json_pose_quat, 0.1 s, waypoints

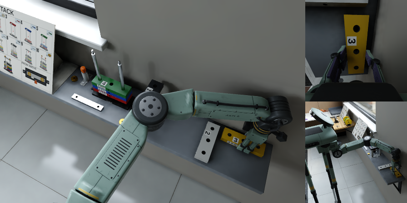R 715 -425 25, 8 -1 -100, 99 -15 8, 50. Base. Camera 262 -176 806, 54 15 -83, 30 -95 2
{"arm": {"position": [0.715, -0.425, 0.025], "rotation": [0.029, 0.758, 0.651, 0.025], "gripper": 0.050}, "base": [0.000, 0.000, 0.000]}

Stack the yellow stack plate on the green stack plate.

{"arm": {"position": [0.715, -0.421, 0.046], "rotation": [0.033, 0.761, 0.648, 0.026], "gripper": 0.039}}
